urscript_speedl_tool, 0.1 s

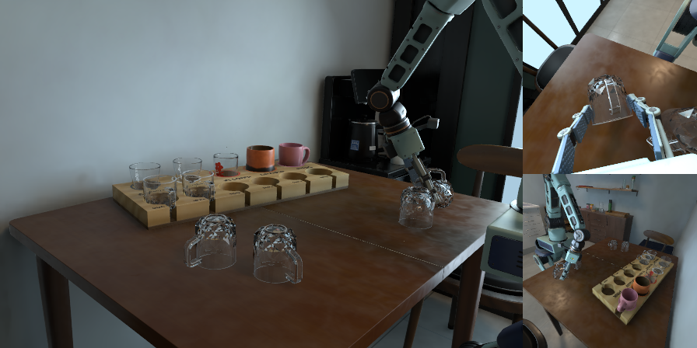R 438 332 1101, 48 88 0, 1 -1 -100, 81. Camera 373, 1 26 97, 100 -2 0

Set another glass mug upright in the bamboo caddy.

speedl(in_tool([-0.003, -0.001, -0.010, 0.02, 0.36, 0.01]), a=5)
rq_move(106)
